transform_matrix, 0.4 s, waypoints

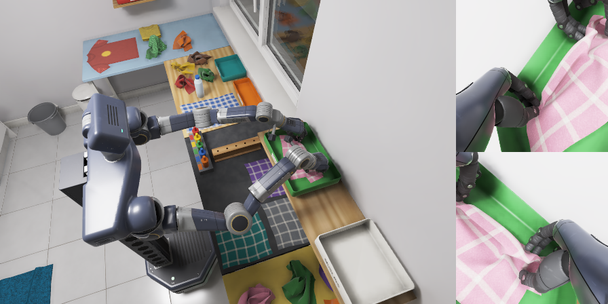R 753 -137 367, 5 5 -100, 99 12 5, 32, tips 15 23 124, 23 71 126, 6 70 125, -10 40 66, -21 39 60. L 760 25 366, 26 0 -97, -88 41 -23, 0, tips 13 -44 124, 20 -57 126, 6 -58 124, -10 -43 56, -22 -42 51. Base. Camera 293 -591 1338, 12 55 -82, 95 -30 -6
right matrix: -0.121 0.992 0.047 0.753 0.992 0.119 0.045 -0.137 0.039 0.053 -0.998 0.367; gripper: 0.032; thumb: 0.015 0.023 0.124; index: 0.023 0.071 0.126; middle: 0.006 0.070 0.125; ring: -0.010 0.040 0.066; little: -0.021 0.039 0.060
left matrix: -0.392 -0.884 0.256 0.760 -0.914 0.405 0.001 0.025 -0.105 -0.233 -0.967 0.366; gripper: 0.000; thumb: 0.013 -0.044 0.124; index: 0.020 -0.057 0.126; middle: 0.006 -0.058 0.124; ring: -0.010 -0.043 0.056; little: -0.022 -0.042 0.051
base: 0.000 0.000 0.000

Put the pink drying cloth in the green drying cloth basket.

right matrix: -0.123 0.989 0.082 0.753 0.992 0.120 0.039 -0.137 0.029 0.086 -0.996 0.363; thumb: 0.015 0.023 0.125; middle: 0.006 0.071 0.125; little: -0.021 0.040 0.058
left matrix: -0.386 -0.884 0.265 0.761 -0.916 0.401 0.000 0.025 -0.106 -0.243 -0.964 0.365; gripper: 0.001; thumb: 0.020 -0.076 0.107; index: 0.020 -0.037 0.117; middle: 0.005 -0.047 0.118; little: -0.021 -0.042 0.051
